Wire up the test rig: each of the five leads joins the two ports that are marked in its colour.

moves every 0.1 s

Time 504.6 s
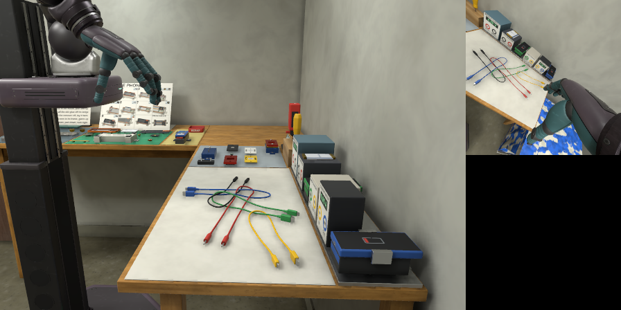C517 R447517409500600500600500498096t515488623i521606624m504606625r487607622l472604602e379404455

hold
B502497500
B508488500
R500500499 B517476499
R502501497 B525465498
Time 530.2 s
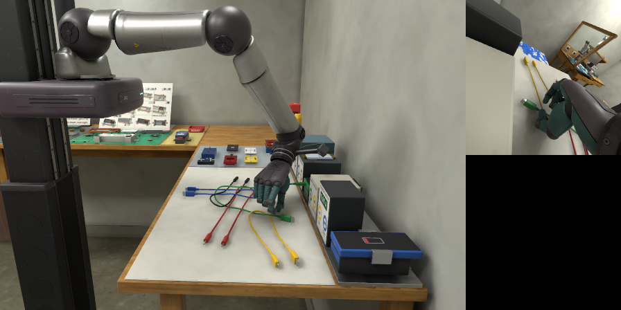C517 R526591431493597476453476415005t518532606i518562608m506544574r490540566l479539559e496484427

R501506499
R500506499
R500505499
R500504499
R500503499
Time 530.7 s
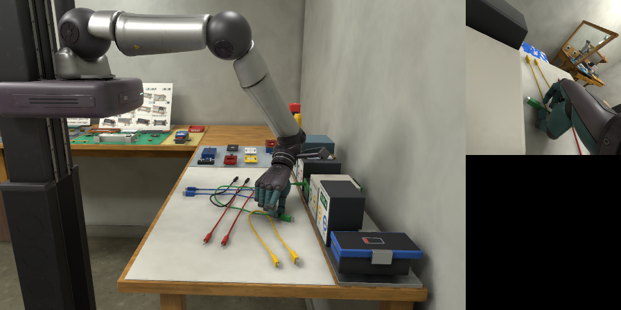C517 R527594431493597476453476415005t518532606i518562608m506544574r490540566l479539559e497486428

hold
R499501499
R499501499
R499502499
hold
R499502500
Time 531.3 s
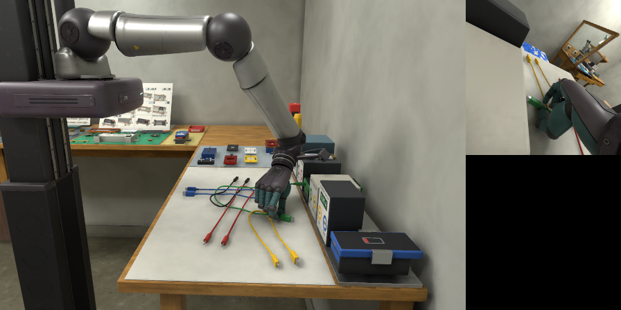C517 R527595431493597477453476415005t517533606i518562608m506544574r490540566l479539559e497487428

hold
R499499500
hold
Rt500499501
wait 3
R499501499
Rt500505500i501495500
hold
Ri500495500
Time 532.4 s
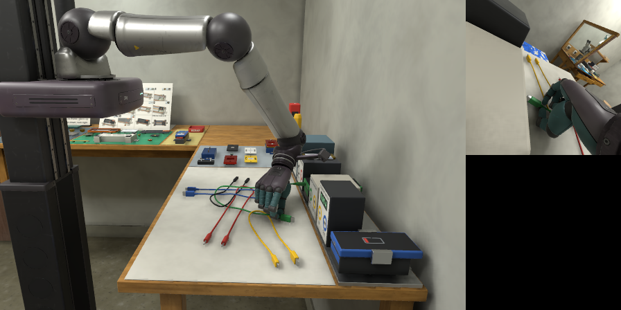C517 R527595431493597477453476415000t517536607i519557608m506544574r490540566l479539559e497487428

Ri500495500
Ri500495500
Rt500502499i501495499
Rt500500498i500497498
Rt500505497i501494496m500500498r500500498l500501498
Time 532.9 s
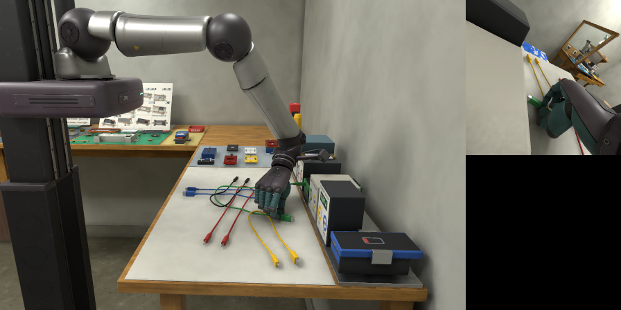C517 R527595431493597476453476415000t518536606i519553608m506544574r490540566l479539559e497487428

Rt501509495i502491494m500500497r500500497l501500497
Ri502490495m500500497l501500497
Ri502491495m500500497r500500497l501501497
R499497500t501509496m500500497r500500497l501500498
R499494500i502491495m500500497l500500498
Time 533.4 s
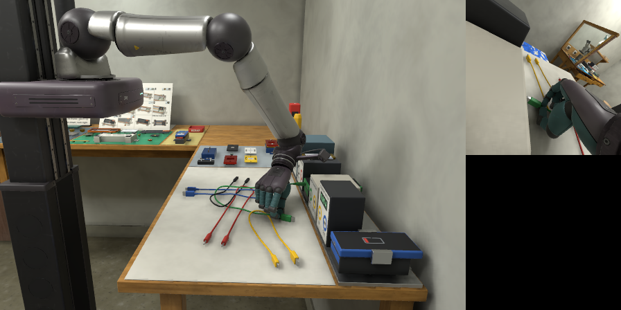C517 R527595431493597476453476415000t518537606i519552608m506544569r491540561l479539555e497487428

R499489500m500500497r499500497l500500498
R499484499m500500497l500500498
R499480499
R499479500t501510495m500500497r500501498l500501498
R499484500
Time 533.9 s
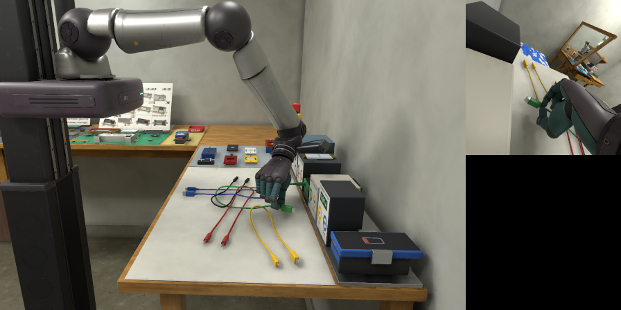C517 R527588431493597477453476415000t518537606i519552608m507544565r490541558l479540552e496482427

R499491500
Rm500501498r500501499l500501499
hold
hold
R500493500504499497500r500502499
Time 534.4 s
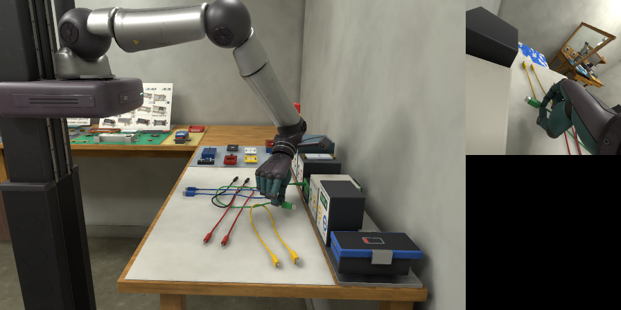C517 R527586431493597477453476415000t518537606i519552608m507545562r490542556l478541551e496480427

R500487501509498494500
R500482501515496492500
R500480502520494490500
R500480503525492488500
R499480505529491487500
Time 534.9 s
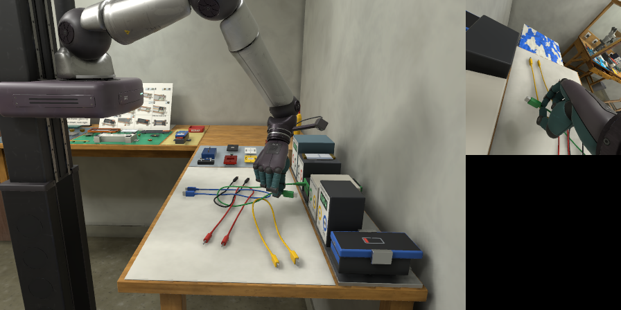C517 R528579433507600503459506409000t518537606i519552608m507545562r490543556l478541551e490468414

R496483507531491488500
R493488510533491488500
R491494512534490489500
R490499513534490490500e453515443
R491505513534490492500
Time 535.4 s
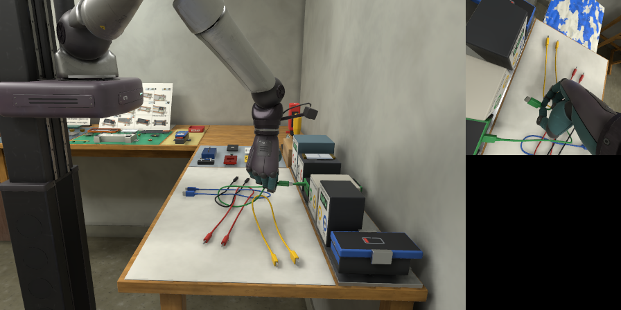C517 R525575439518584551476554420000t518537606i519552608m507545562r490543556l478541551e472462389

R494509513535490493500
R500513509535491494500
R505515506534491494500
R509516502531491495500
R511516501528492497500
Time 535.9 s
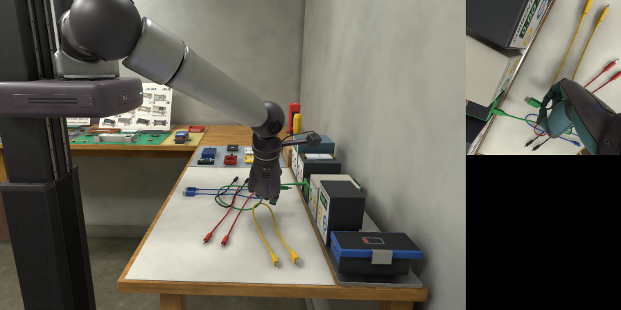C517 R526580444514547587491588454000t518537606i519552608m507545562r490543556l478541551e453487372

R512514500523493498500
R513511500518495499500
R514507500511497499500
R514504500
R510501501
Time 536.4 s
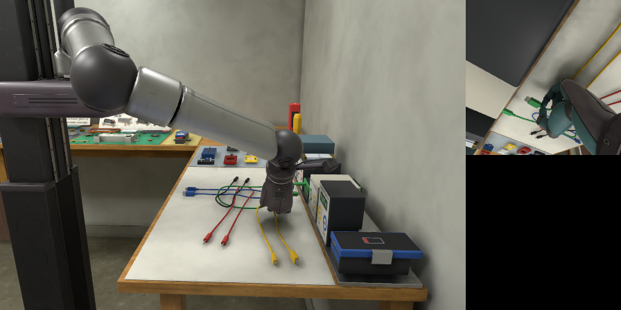C517 R533583444509528596494596473000t518537606i519552608m507545562r490543556l478541551e450506374

R505500501
hold
hold
hold
R504500501502499500500
R508500501504498500500
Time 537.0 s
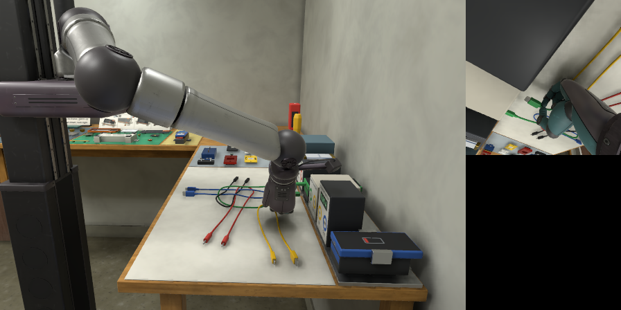C517 R534583444509527596494596473000t518537606i519552608m507545562r490543556l478541551e452507375

R510500501504498500500
R509500501503499500500
R507499500
R506499500
R505499500
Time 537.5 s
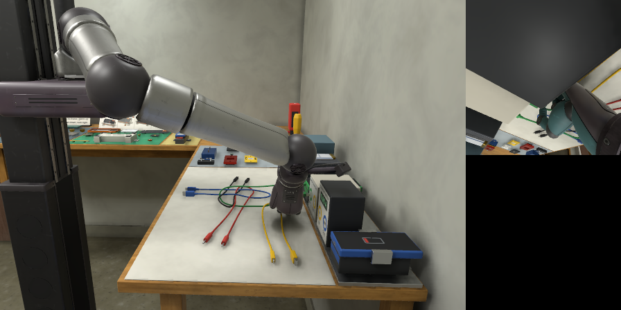C517 R538583444507523597494597477000t518537606i519552608m507545562r490543556l478541551e454509377

R504499500
R504499500
R504499500
hold
hold
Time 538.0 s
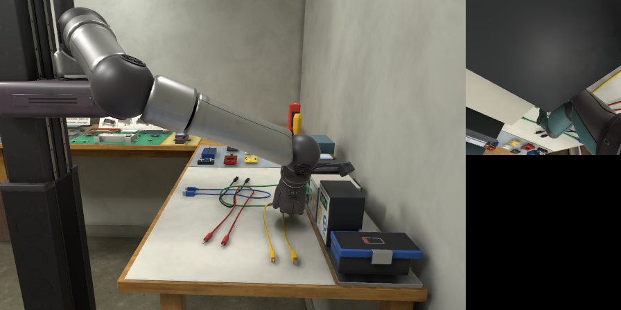C517 R539583444507523597494597477000t517537606i519552608m507545562r490543556l478541551e456510378

hold
hold
R503499500
R505499500
R507498500
R508498500
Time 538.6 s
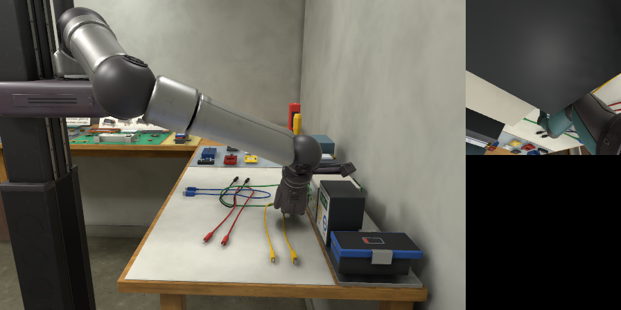C517 R540583444507523597494597477000t516538606i519552608m507545562r490543556l478541551e456510379

R508498500
R509498500
hold
hold
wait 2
R507498499
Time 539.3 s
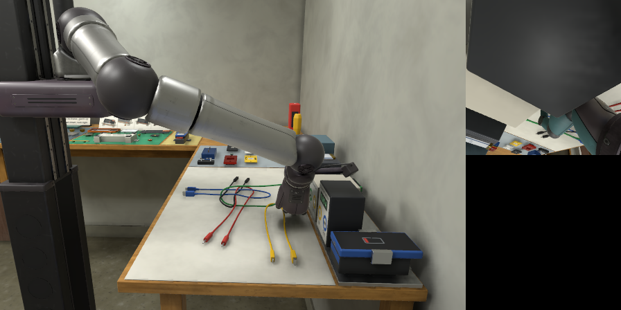C517 R541583444507523597493597477000t515538606i519552609m507545562r490543556l478541551e458510379

R508498498
R510497498
R508498499
Ri502489493
hold
